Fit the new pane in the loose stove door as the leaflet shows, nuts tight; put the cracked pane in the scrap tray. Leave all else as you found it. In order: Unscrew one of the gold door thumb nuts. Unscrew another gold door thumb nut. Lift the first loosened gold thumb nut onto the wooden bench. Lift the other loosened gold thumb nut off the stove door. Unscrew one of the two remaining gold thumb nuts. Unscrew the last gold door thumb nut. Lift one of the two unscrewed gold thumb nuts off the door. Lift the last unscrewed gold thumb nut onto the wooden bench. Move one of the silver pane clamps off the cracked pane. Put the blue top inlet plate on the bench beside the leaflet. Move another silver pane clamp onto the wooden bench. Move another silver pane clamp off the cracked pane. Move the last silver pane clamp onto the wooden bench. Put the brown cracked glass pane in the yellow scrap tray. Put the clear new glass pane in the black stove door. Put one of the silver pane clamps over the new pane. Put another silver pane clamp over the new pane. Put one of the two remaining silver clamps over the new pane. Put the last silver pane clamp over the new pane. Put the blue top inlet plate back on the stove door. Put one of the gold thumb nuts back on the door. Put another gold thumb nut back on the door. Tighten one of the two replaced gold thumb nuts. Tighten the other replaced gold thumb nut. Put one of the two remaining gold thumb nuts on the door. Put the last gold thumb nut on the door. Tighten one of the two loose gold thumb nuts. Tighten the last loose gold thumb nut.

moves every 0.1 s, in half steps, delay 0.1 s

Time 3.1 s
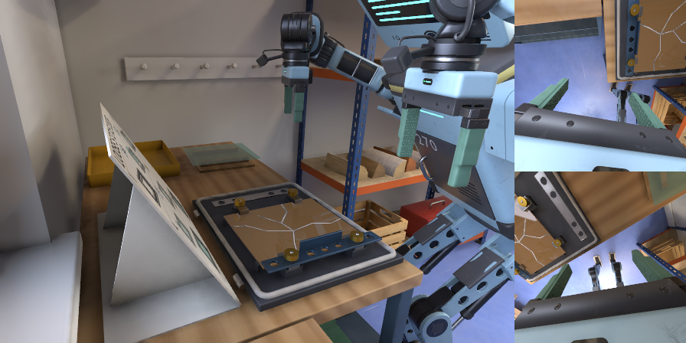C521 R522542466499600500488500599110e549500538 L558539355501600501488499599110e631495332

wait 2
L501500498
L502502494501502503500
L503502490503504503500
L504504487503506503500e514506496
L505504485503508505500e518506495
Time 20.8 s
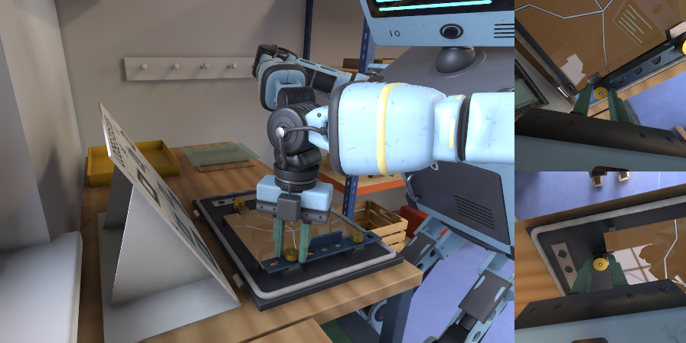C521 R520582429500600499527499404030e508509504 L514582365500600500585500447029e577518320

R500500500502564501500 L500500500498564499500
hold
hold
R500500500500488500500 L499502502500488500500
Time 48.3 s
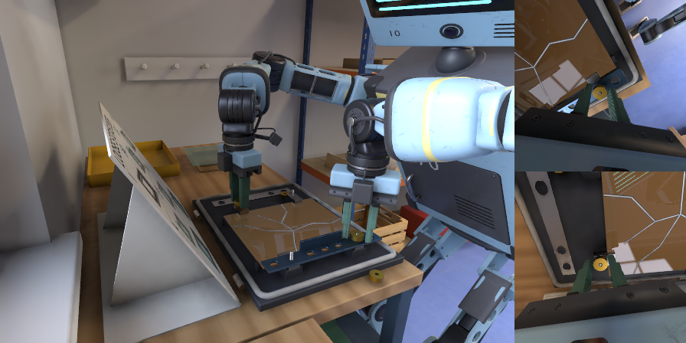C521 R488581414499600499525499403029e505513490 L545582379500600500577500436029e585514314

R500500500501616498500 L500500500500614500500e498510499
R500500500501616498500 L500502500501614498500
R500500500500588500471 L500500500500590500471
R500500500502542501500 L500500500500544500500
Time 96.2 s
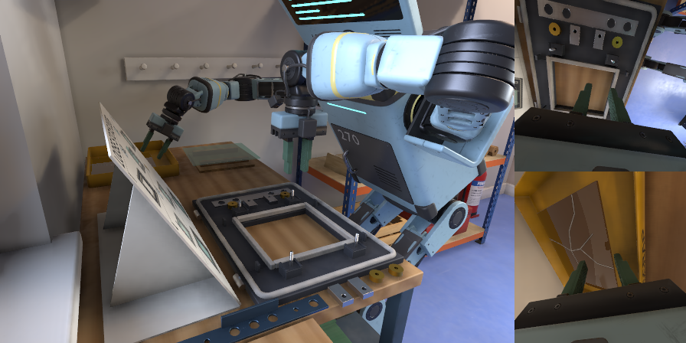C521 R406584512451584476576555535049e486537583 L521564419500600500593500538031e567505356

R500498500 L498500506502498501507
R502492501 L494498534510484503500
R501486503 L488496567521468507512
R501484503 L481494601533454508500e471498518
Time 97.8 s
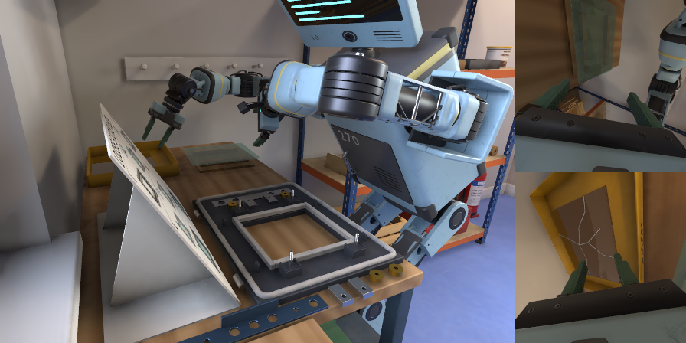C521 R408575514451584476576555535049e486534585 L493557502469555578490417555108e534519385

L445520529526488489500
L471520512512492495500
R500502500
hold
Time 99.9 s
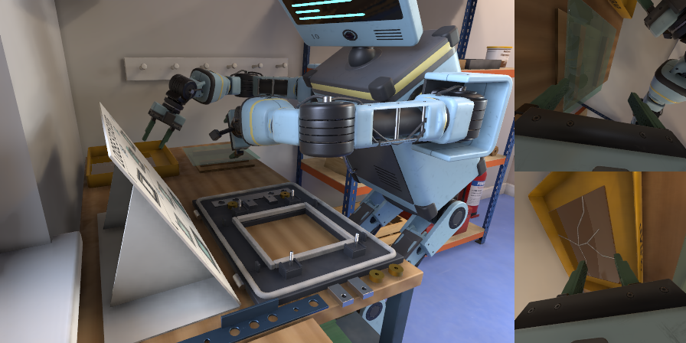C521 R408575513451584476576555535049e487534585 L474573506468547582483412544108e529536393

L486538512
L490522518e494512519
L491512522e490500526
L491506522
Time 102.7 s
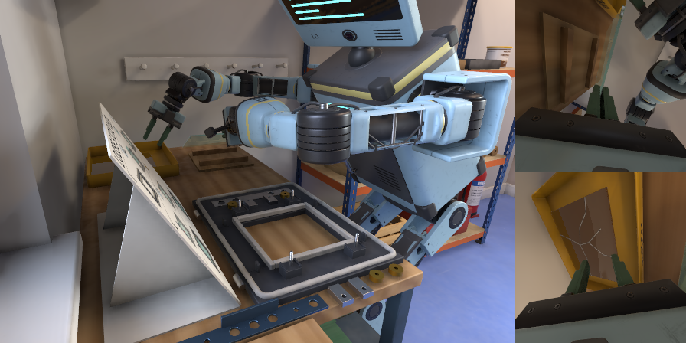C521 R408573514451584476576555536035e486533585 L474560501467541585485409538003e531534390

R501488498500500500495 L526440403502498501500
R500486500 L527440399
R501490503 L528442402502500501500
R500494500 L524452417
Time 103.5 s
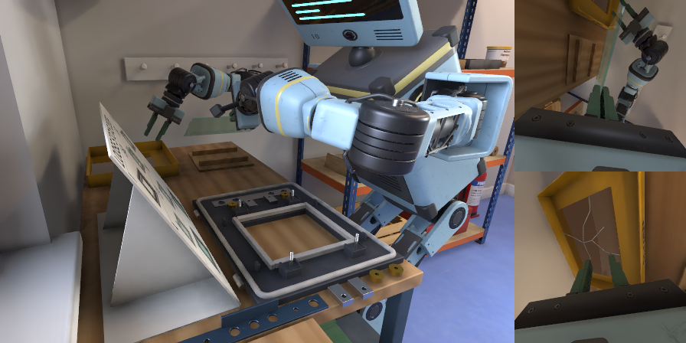C521 R408570514451584476576555536030e486532585 L482545474467543584484410540003e547530366

L497496501
hold
L501496498506500502500
B500502500
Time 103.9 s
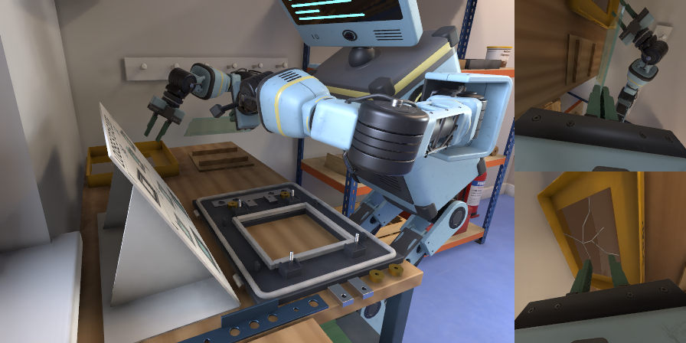C521 R408570514451584476576555536030e486532585 L482545474467542584484409539003e547531366

L500498500 B499505501
B499509501
B498514502
B497520502
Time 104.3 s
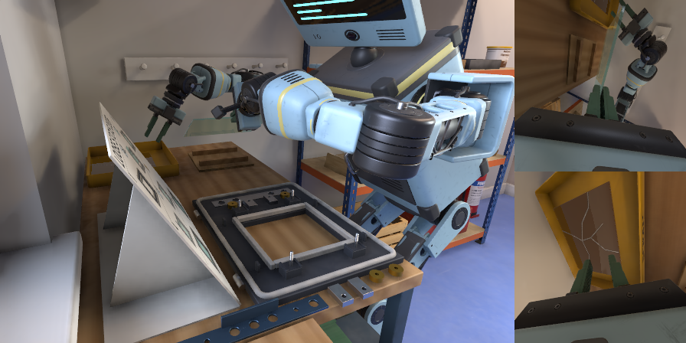C521 R410570510451584476576555536030e488532581 L483545471466542584484409539003e549531363

B497524503
B496528503
B496531504
B495533504
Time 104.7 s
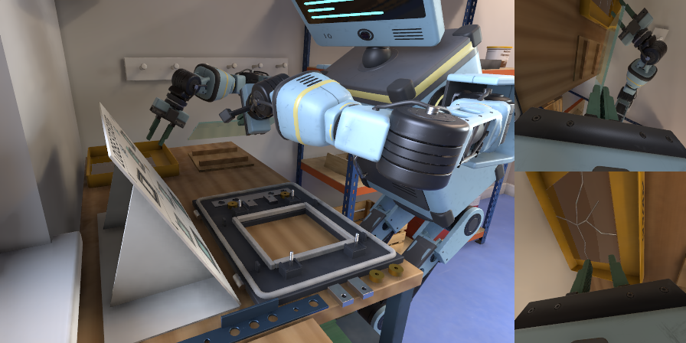C521 R417570496451584475575555537030e493532570 L491545457465542584484409538003e557531352

B495535504
B495536505
B495537505
B495537505
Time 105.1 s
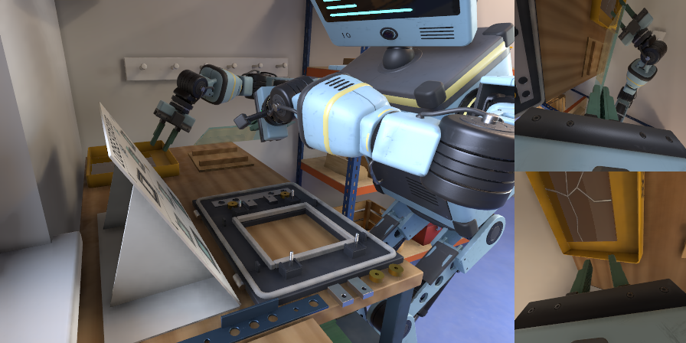C521 R424570481452584475575555538030e500532555 L498545444464542584483409538003e567531338

B495536504
B495534504
B496532504
B496529504
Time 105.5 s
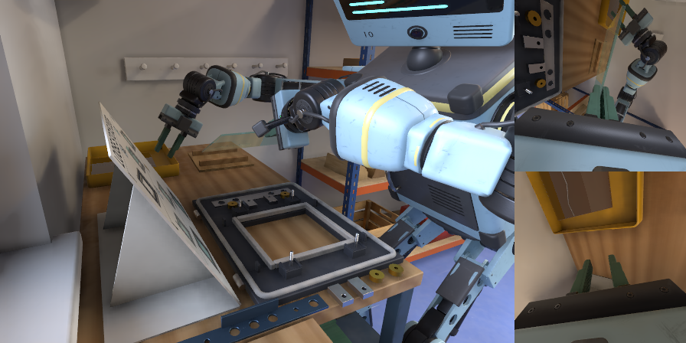C521 R432570466452584474574555539030e507532540 L507545429463542583483409538003e576531325

B496525503
B497521502
B498517502
L499498502 B498513502
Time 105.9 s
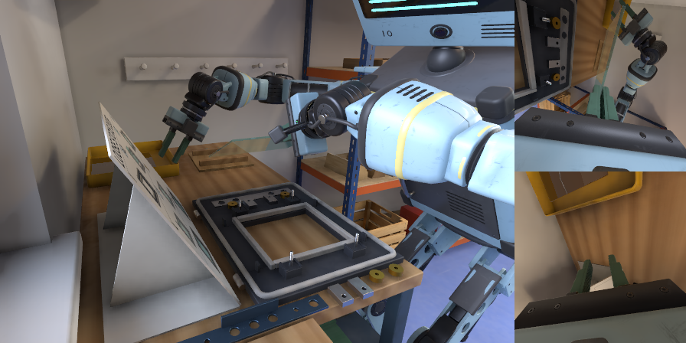C521 R437570457452584474574555539030e512532531 L512545420463542583482409538003e583531316

B499508501
L501496503503500503500
hold
hold
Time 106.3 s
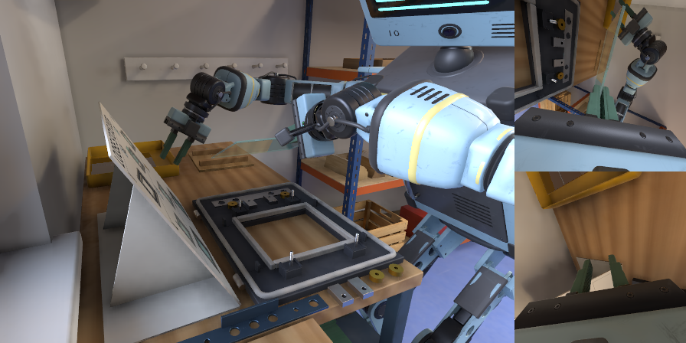C521 R438570455452584474574555539030e513532529 L513545419462541583483409538003e584531314

L500498500
hold
hold
hold
R524500491488528486500 L504502489
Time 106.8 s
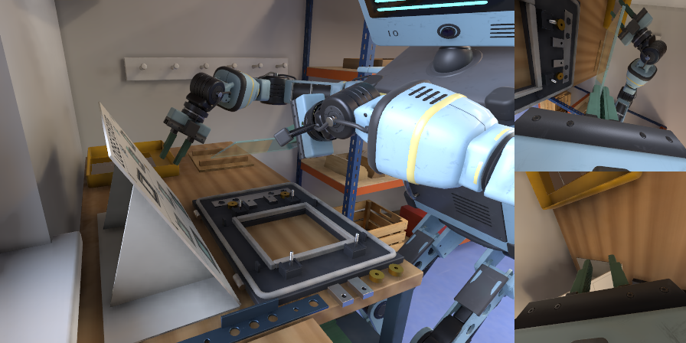C521 R438570455452584474574555539030e513532530 L513545419462541583483409538003e584531314

R546500481475556473500 L510504476
R558500474472570468500 L511506470
R563502473473576466500 L511504470502500501500
R563502473473580466500 L513508464
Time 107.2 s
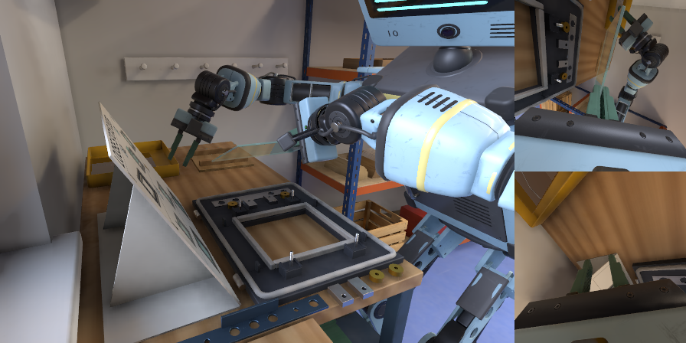C521 R448570450458588477591542496030e512532528 L515546414462541583483409538003e588534311

R562502475475582467500e492496485 L516508457
R563502473477584468500e491492481 L517512451e537512474
R563500473478584468500 L517510451e542508473
R563498473482584471500 L517510451502498501500e541516477
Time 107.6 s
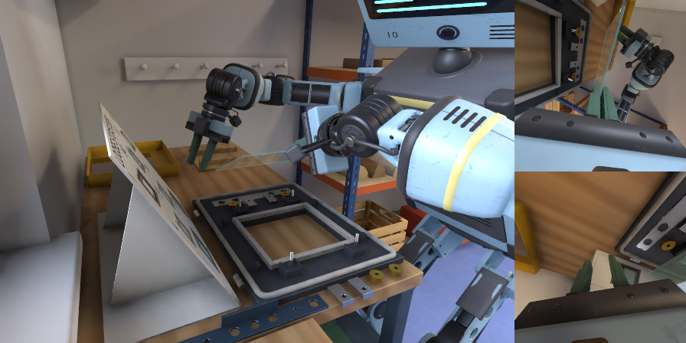C521 R461570445468593483576514437030e510531524 L518549404463542583483409538003e596536305

R562502475484586472500 L517514451e538520480
R563502473485586474500 L517510451e539520481
R563502473489588476500 L517510451501500503500e539518483
R563500473491588476500 L516514455e536518486
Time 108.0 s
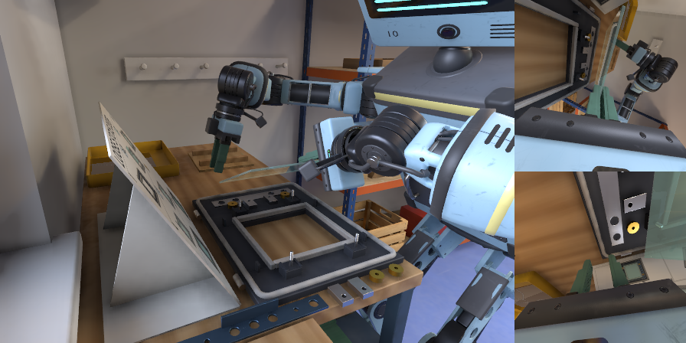C521 R477571438479597489516492402030e508531518 L522552392462543582482410539003e605539301

R563500473493588477500 L515520459e533520489
R562500475494588477500 L514520462502498501500e530518491
R562500475496590478500 L513520464e530514491
R562500475500590481500 L510522476502500501500e518518497
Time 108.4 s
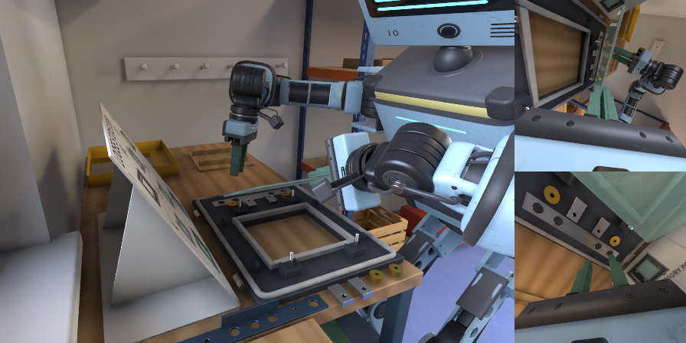C521 R489571433489599494458490410030e505531512 L525556384462543582482410539003e612542298

R561500473503588482500 L503526490
R553510477502576486500 L501528498
R541518483504560489500 L501526498
R523512493502534492500 L501512498
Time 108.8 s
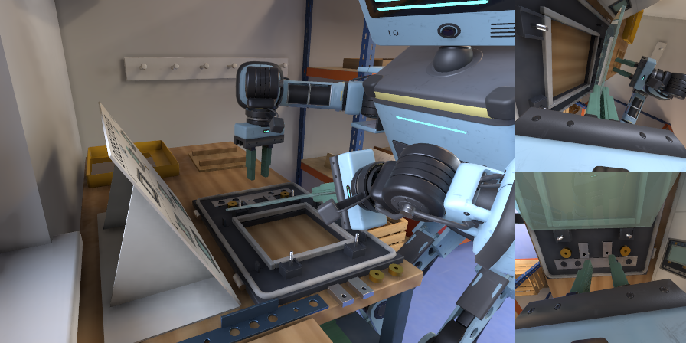C521 R502573428499600499411499454030e504532505 L526563382462544582482410540003e613546298

L500502500
R502500501500502500500
hold
hold
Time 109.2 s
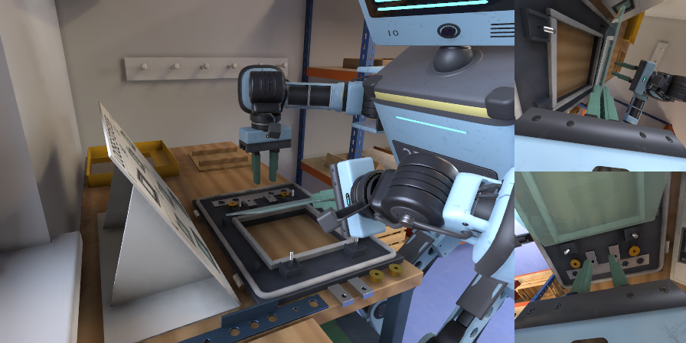C521 R503573427500600500409500459030e504532504 L526564382462544582482410540003e614546298

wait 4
L501496503
R499500502
hold
hold
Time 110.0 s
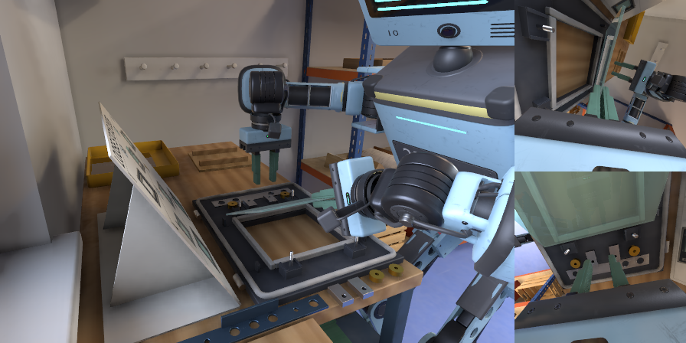C521 R503573428500600500409500458030e504532504 L526564382462544582482410540003e613546298

hold
L499496497
L495496496
L496500501
L496504505
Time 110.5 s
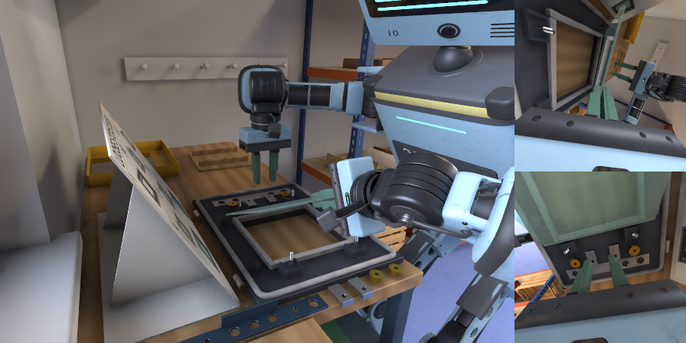C521 R503573428500600500409500458030e504532504 L525564382462544582482410540003e613547298

hold
hold
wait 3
L500500500
L499502502
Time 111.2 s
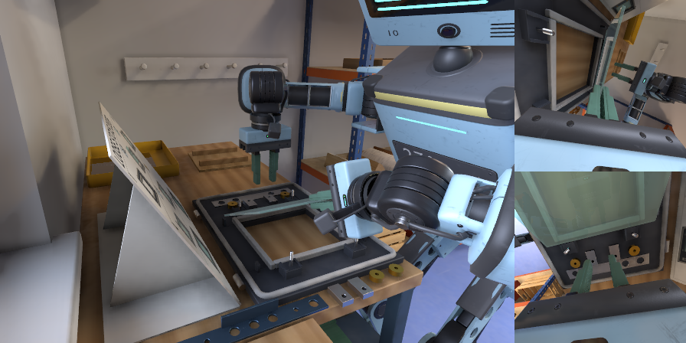C521 R503573428500600500409500458030e504532504 L525565382462543582482410539003e613547298

L499504504
L498504506498500499516
L498500506500500500500
hold
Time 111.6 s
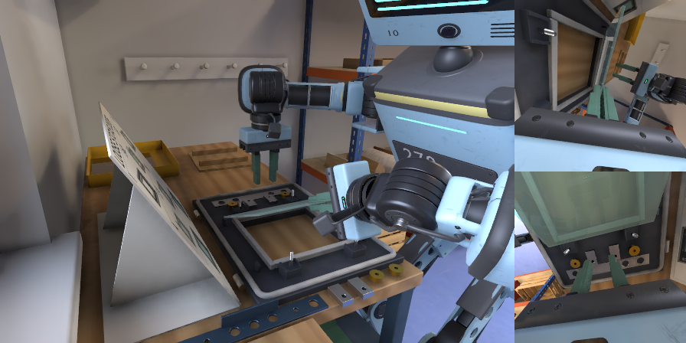C521 R503573427500600500409500458030e504532504 L525565383462545581481411540012e612547299

hold
L499500502500500500515
L499506502489500495500
L499514502478500489516
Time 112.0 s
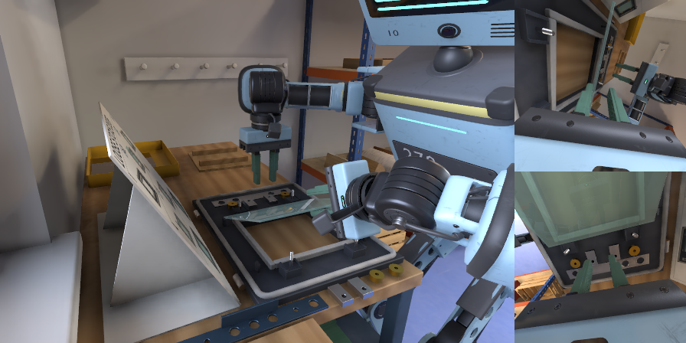C521 R503573428500600500409500458030e504532504 L525566383462545581480411541035e611546299

L499520502471500487500
L500526500469500486500e465454510
L501532498467500486500
L502540494469500484500
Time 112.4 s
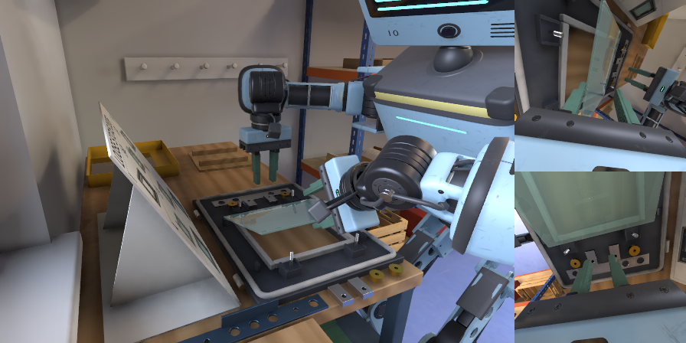C521 R503573428500600500409500458030e504532504 L525571383468565569472424559050e605537301

L502540494474500488500
L502536494481500492500
L502530494489500495500
L501524496
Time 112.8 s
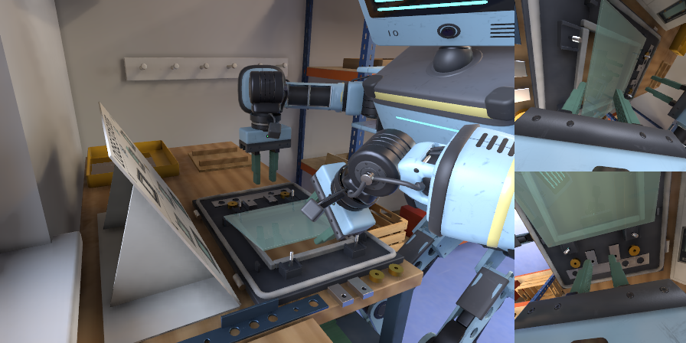C521 R503573428500600500409500458030e504532504 L525579382474578557467438571050e600535303

L501518496
L501514496
L502506494
L505498491
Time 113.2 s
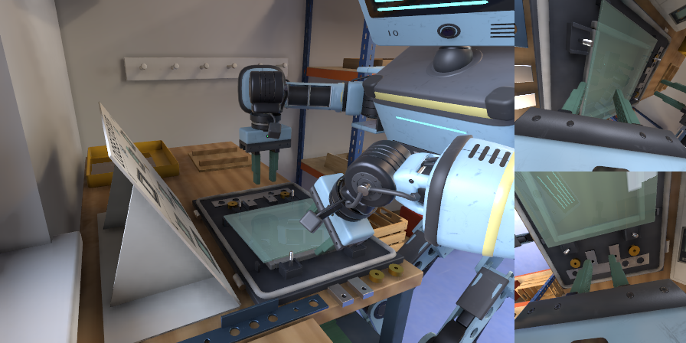C521 R503573428500600500409500458030e504532504 L525583381474579556466438571050e601537302

L508486488
L509478486
L505486489
L502496494
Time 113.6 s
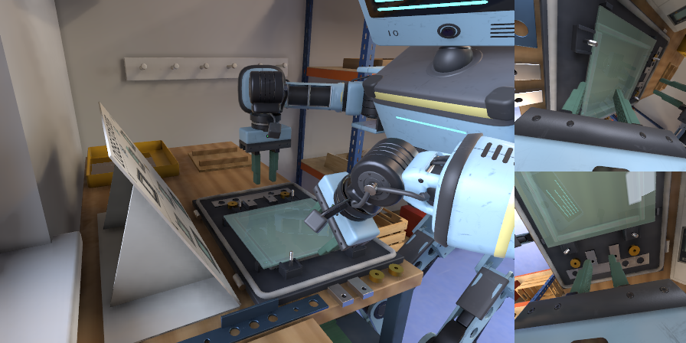C521 R503573428500600500409500458030e504532504 L527580378474579556467438571050e603536301

hold
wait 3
L500502500
hold
hold
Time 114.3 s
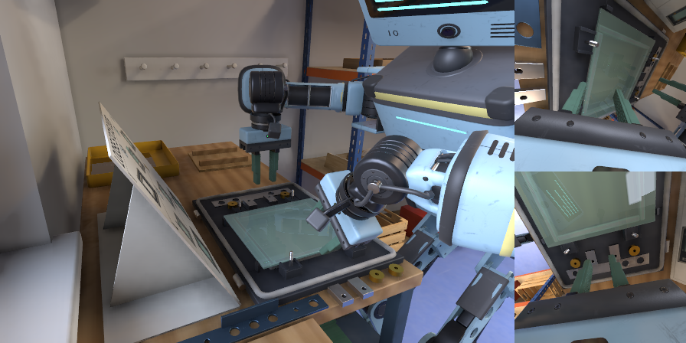C521 R503573428500600500409500458030e504532504 L527580378474579556466438571050e603536301

hold
R505500504500456500500 L502496494476510497497e472464515
R510498507500412500500 L505490489450522493500
R509500511500396500500 L507486485442530490500
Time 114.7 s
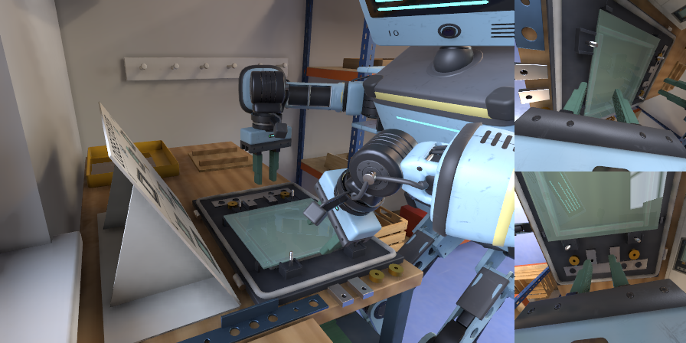C521 R504573428500600500427500432030e504533505 L527579377480588543472453583047e598529304

R509500511500396500500 L507488483445532487500
R510500507498394499500 L507486479449536488500
R508502507498394499500e501500511 L507486477455540488495e457454537
R508504509499396502500e501498509 L508490473467548492500e478468525
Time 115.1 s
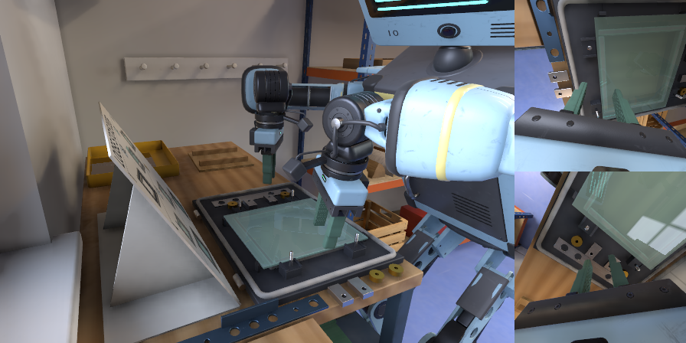C521 R506574430500600499497499400030e504534507 L529576373495599511495488599042e588519312

R506504508499396502500e502502507 L508494467479554493497e495484509
R505506504500396500500e503506505 L509496463487558496500e509496499
R505508504500396500500 L510498461492562498497e514502488
R505510504500394500500 L510502461496566499500e520510481
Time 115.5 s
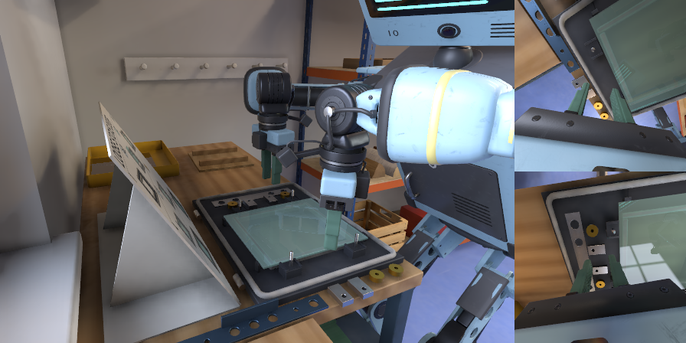C521 R507575431500600500568500427030e505535508 L531575365500600501537499593036e589517312

R503510503500394500500 L507504463498566499497e520512481
R500512500500396500500 L506510468498564499500e517510484
R500514500498396499500 L506516475498562499500e515512486
R500514500498396499500 L505522485500562500500e510516488
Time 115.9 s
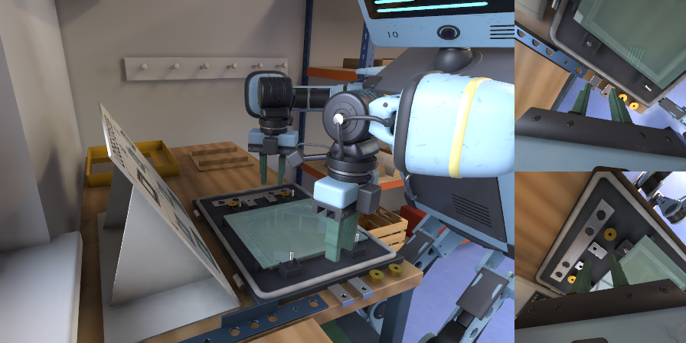C521 R507577432500600500600500497030e505536508 L532578358500600500576500565033e592520309

R499514502500402500500 L503524490500556500500e504514493
R500508500500438500500 L502518494500534500500e501508496
R500502500500478500500 L501504498500512500497e499504502
hold
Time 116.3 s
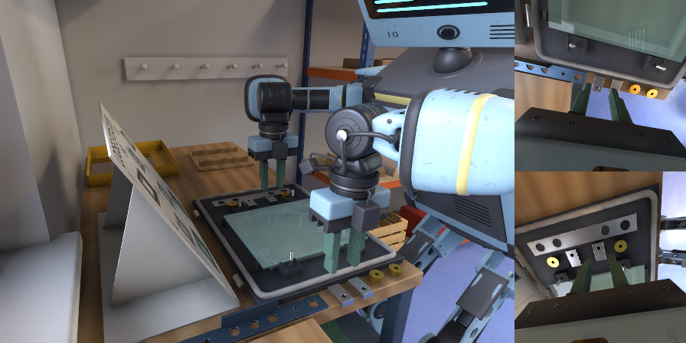C521 R507579432500600500591500542030e505537509 L533581356500600500591500542030e593522308

hold
hold
hold
hold
R500514500 L499518497500498500500
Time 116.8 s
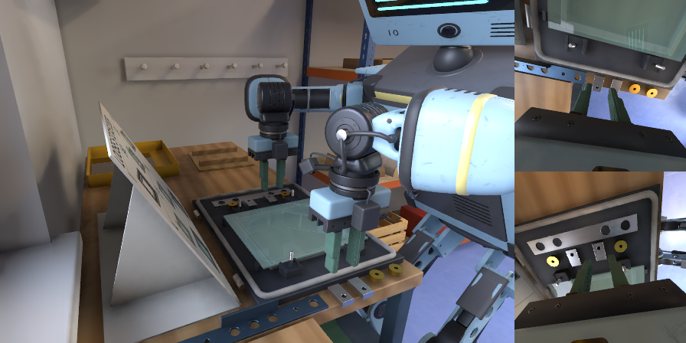C521 R507579432500600500591500542030e505537509 L533581357500600500591500542030e593522308

R499528502500502500500 L497536495
R499532502 L497546495
R500528500 L497544495
R502524501 L499538497
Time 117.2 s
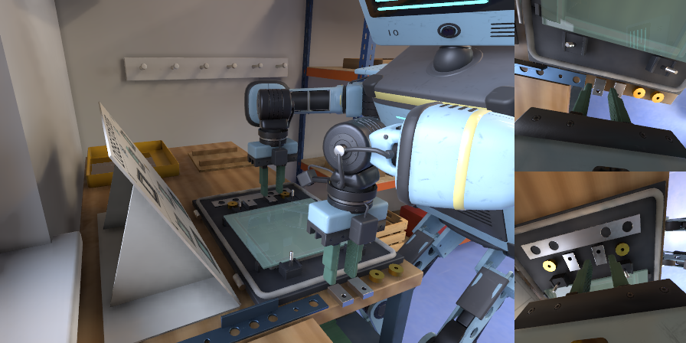C521 R507585432500600500591500541030e505540509 L532588356500600500590500543030e593526307

R502520501 L500528500
R500512500 L500514500
L500504500
L500500500
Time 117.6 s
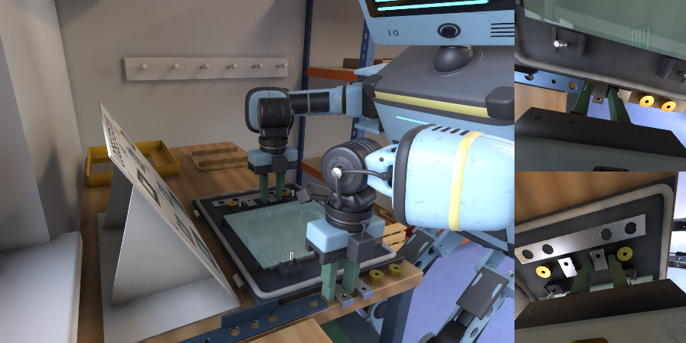C521 R507588432500600500591500541030e505542510 L532593356500600500590500543030e593528307

R500500500500500500469 L500500500499500502470
hold
hold
hold
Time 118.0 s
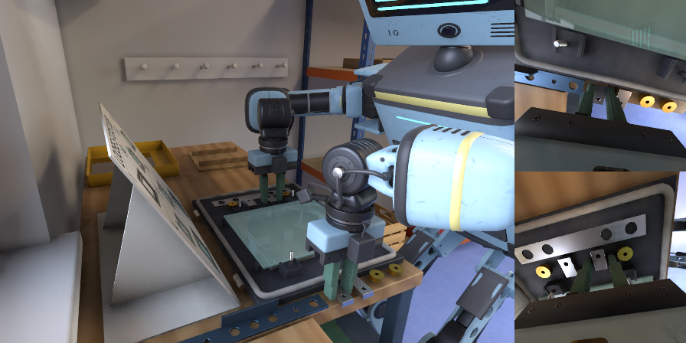C521 R507588432500600500591500541030e505542510 L532593356499600500590501543021e593528307

hold
hold
hold
hold
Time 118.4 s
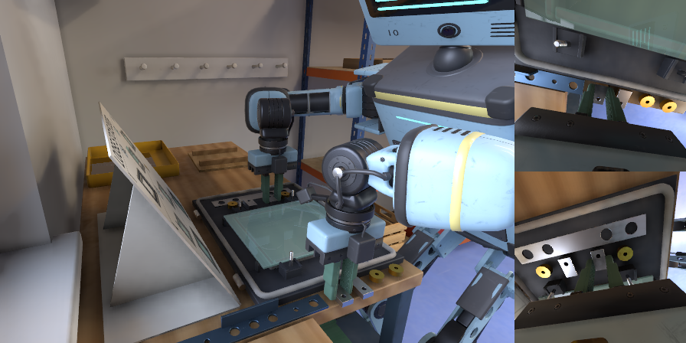C521 R507588432500600500591500541021e505542510 L532593356499600500590501543021e593528307

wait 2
R500482500 L500474500
R503462499 L497446501e499466504
R513450498 L484426512
R524448497 L465424525
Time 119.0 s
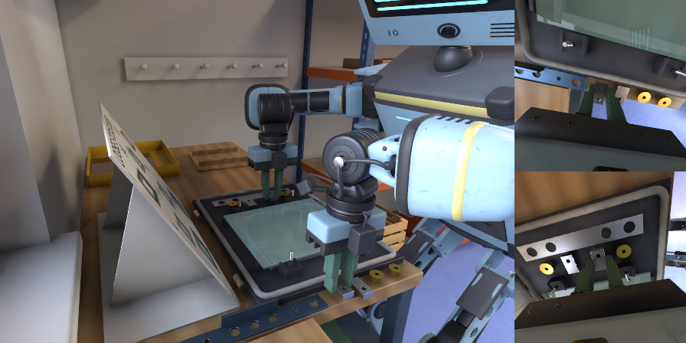C521 R509582432500600500591500541021e505539509 L531584356499600500590501543021e592523308

R533448496 L437436541
R539452495 L419454552
R540460493502498501500e495472482 L423468552
R537472495e497468484 L439474540
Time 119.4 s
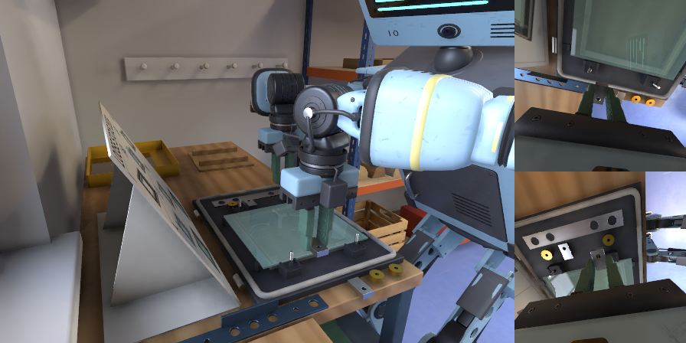C521 R515572431500600500591500542021e504533505 L518573365500600500590500543021e579519321

R524484497e499478491 L467486519
R509494499e499492502 L490496505
hold
hold
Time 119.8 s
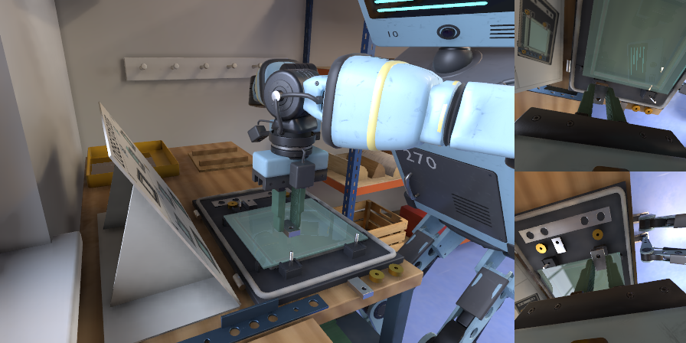C521 R520569430500600500591500542021e504530505 L512571369499600500590500543021e576518325

hold
hold
hold
R507516485 L504518495
R512532474501500498500 L505534489e505512489
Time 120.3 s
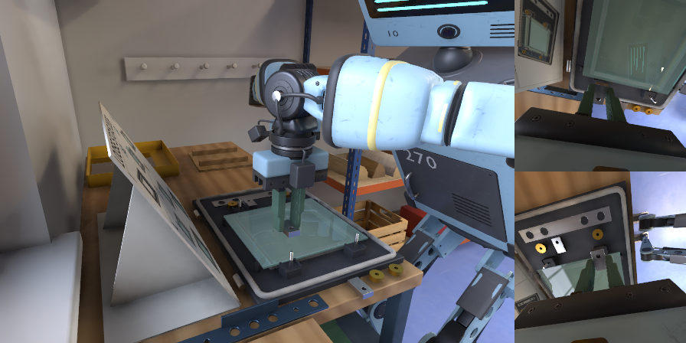C521 R520571429500600500591500542021e504531503 L512572369499600500590501543021e576519324

R512538476 L503536490501500498500e502510494
R506534487 L501526496
R503524497 L499522502
R500516500 L499518502
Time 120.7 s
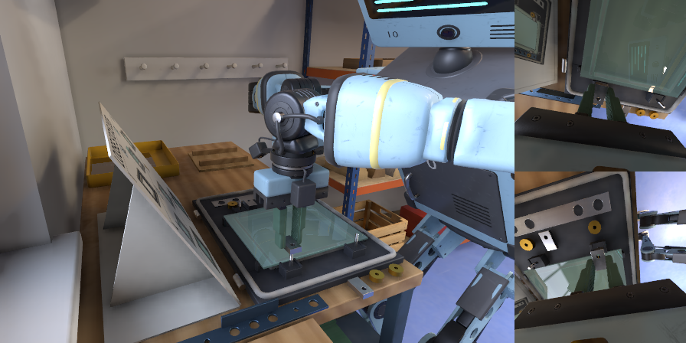C521 R521578426500600501591499542021e503535500 L512579368500600500590500543021e576521323

R500520500 L500520500
R500524500 L501524498
R500526500 L500526500
R502524501 L500524500
